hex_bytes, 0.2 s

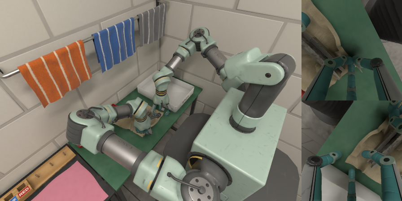R 39 747 629, 0 100 -4, -89 2 45, 56, tips 0 -36 147, 32 18 147, -31 18 146. L -52 781 514, 9 99 11, 74 0 -67, 0, tips 0 9 143, 4 -2 141, -6 -5 143. Base. Camera 1625, -2 72 70, 100 3 0

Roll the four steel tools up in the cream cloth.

82481B85E82F7B08F89B08008008008008008008008008007F480E7FB81E869955CC6800800800800800800800800800800800800
